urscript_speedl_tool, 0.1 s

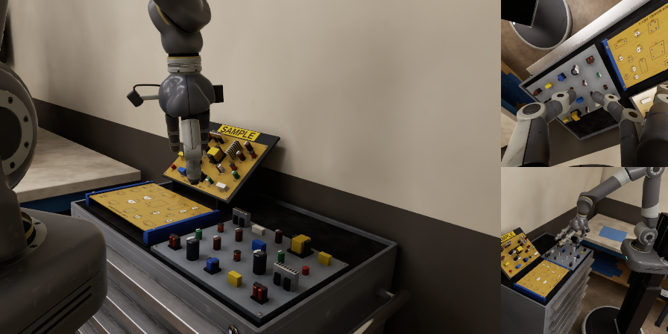R -99 201 722, 8 100 5, -20 -4 98, 27, tips 0 -27 176, 30 123 158, 0 24 177, -30 123 158. Base. Camera 378, 1 26 97, 100 -5 0

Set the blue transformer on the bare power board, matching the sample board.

speedl(in_tool([-0.060, -0.117, 0.184, 0.09, 0.00, 1.45]), a=5)
rq_move(203)
set_thumb([0.000, 0.000, 0.000])
set_index([0.000, 0.000, 0.000])
set_middle([0.000, 0.000, 0.000])
set_ring([0.000, 0.000, 0.000])
set_base([0.000, 0.000, 0.00])
